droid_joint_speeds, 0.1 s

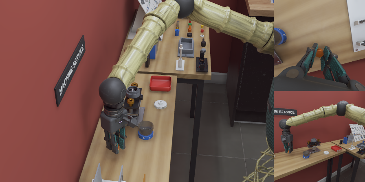R joints 114 2 63 80 -60 -72 -74, 758 204 56, 0 -2 -100, 62 78 -2, 21. Torso joints 497. Camera 585 1256 1002, 8 -83 -56, -100 -9 -1

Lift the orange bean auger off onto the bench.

[-0.05, -0.04, -0.07, 0.02, -0.04, 0.09, 0.10, 0.89, 0.001]
